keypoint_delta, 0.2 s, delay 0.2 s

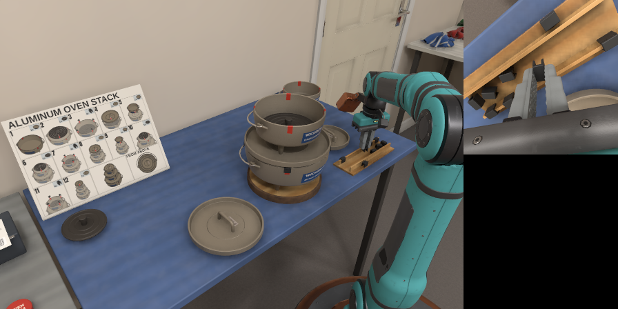R 459 700 1073, 0 100 0, -96 0 -28, 12. Camera 762, -1 57 82, 100 1 0

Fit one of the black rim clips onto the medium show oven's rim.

R453376490490501494512501503
